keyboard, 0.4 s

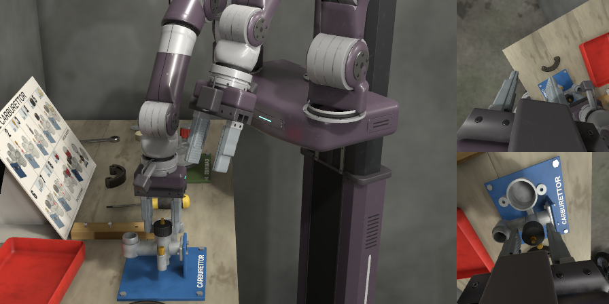R -130 647 1171, 0 100 -1, 99 0 -10, 46. L -34 430 997, -26 91 -32, -78 0 63, 49. Base. Camera 1583, 0 39 92, 100 0 0

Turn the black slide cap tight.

R> q11
